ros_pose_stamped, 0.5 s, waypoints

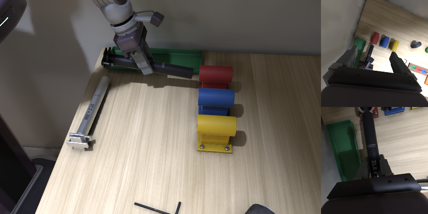R 437 204 885, 34 5 -94, 15 -99 0, 31. L 510 206 1168, 44 15 -88, 32 -95 0, 94. Camera 651 -389 1407, -20 64 -74, 97 26 -4
right_pose: {position: {x: 0.4367, y: 0.2041, z: 0.8852}, orientation: {x: -0.981, y: -0.076, z: -0.177, w: 0.012}}
right_gripper: {position: 0.0308}
left_pose: {position: {x: 0.5097, y: 0.2055, z: 1.1680}, orientation: {x: -0.958, y: -0.158, z: -0.237, w: 0.041}}
left_gripper: {position: 0.0940}

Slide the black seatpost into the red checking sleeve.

right_pose: {position: {x: 0.4551, y: 0.2070, z: 0.8858}, orientation: {x: -0.981, y: -0.077, z: -0.176, w: 0.012}}
right_gripper: {position: 0.0209}
left_pose: {position: {x: 0.5098, y: 0.2051, z: 1.1680}, orientation: {x: -0.958, y: -0.157, z: -0.238, w: 0.042}}
